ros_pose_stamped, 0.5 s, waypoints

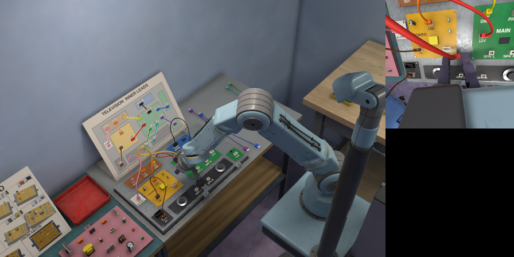R 524 279 119, 49 9 -87, 15 -99 -1, 20. Base. Camera -267 877 1343, 53 -46 -71, -71 -70 -7
pose: {position: {x: 0.5241, y: 0.2787, z: 0.1189}, orientation: {x: -0.963, y: -0.073, z: -0.257, w: 0.027}}
gripper: {position: 0.0201}
base: {forward: 0.0000, left: 0.0000, turn_left: 0.000}

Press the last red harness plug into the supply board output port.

pose: {position: {x: 0.5302, y: 0.3054, z: 0.0775}, orientation: {x: -0.949, y: -0.002, z: -0.317, w: 0.006}}
gripper: {position: 0.0000}
